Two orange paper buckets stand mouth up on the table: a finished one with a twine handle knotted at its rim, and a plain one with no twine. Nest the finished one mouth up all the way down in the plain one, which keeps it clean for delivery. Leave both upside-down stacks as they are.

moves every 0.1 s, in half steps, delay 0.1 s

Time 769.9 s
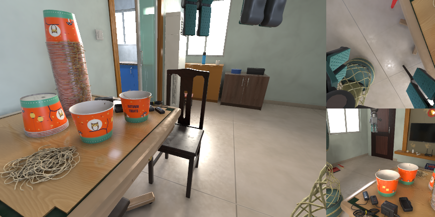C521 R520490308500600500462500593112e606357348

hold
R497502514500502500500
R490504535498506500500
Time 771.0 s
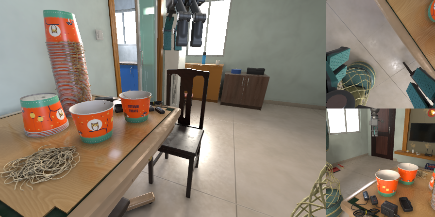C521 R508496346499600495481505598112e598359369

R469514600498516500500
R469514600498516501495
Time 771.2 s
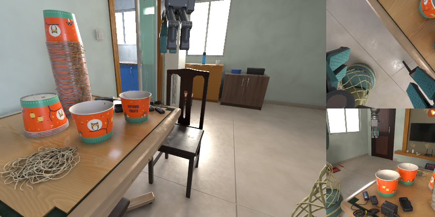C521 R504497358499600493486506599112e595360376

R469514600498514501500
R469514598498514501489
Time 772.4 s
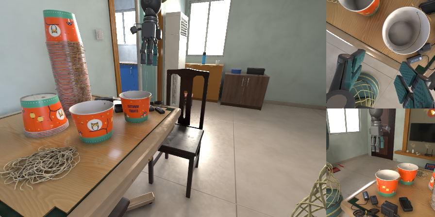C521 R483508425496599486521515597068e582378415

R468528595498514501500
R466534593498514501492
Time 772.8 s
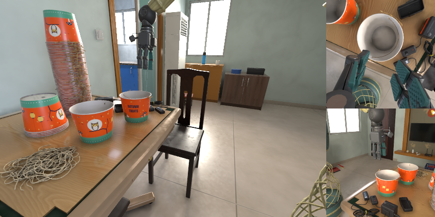C521 R475515446494598484531517593053e577389427

R473562564498514501500
R478566542498512501500
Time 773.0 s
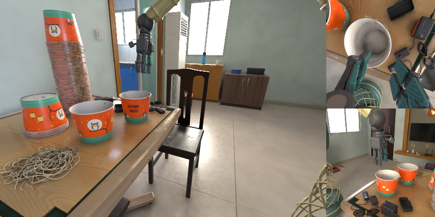C521 R473519453494598483535518592050e573397431

R485558521500510502500
R493544503500508502500
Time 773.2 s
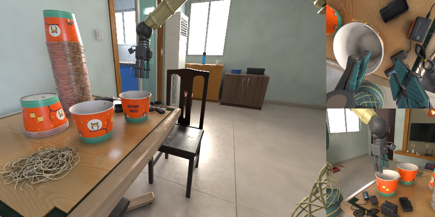C521 R470529459493598482541519589050e569404435

R498524491
hold
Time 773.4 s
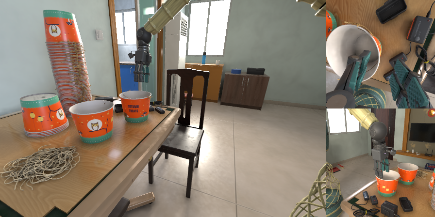C521 R469533460492598482542520588050e568408435

R504494491
hold
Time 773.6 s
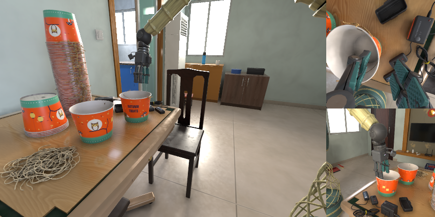C521 R469535460492598481543520588050e567407435

hold
hold
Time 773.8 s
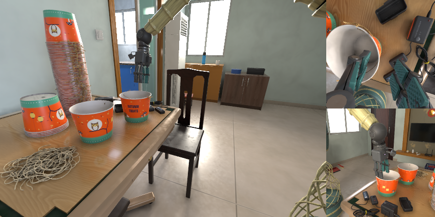C521 R469534460492598482543520588050e568406434

R504498493
R504498491
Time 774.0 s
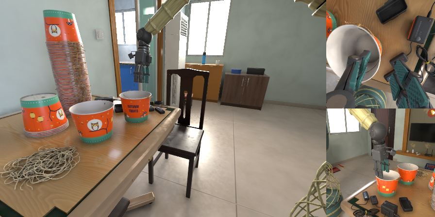C521 R469534459492598482543520588050e568405434

R504498491
hold
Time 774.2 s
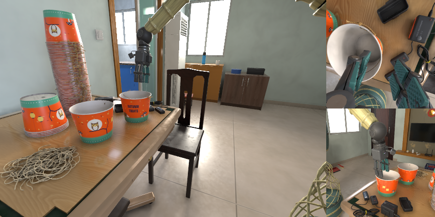C521 R469533458492598482543520588050e568405434

hold
hold
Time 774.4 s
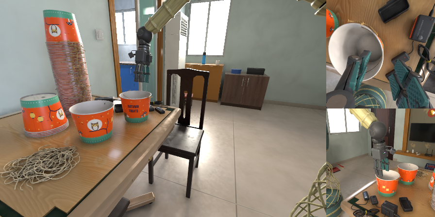C521 R469533458491598482543520588050e568405434

R499506504
R499506504500500500497
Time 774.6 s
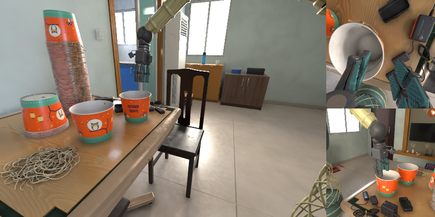C521 R470533457492598482542520588050e568406434

R503514503
R511526498500500500493
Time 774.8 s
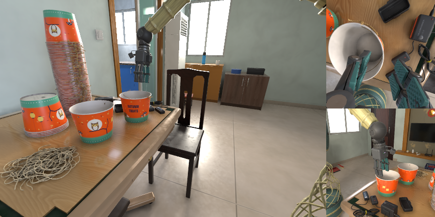C521 R470533457492598482542520588047e567408435

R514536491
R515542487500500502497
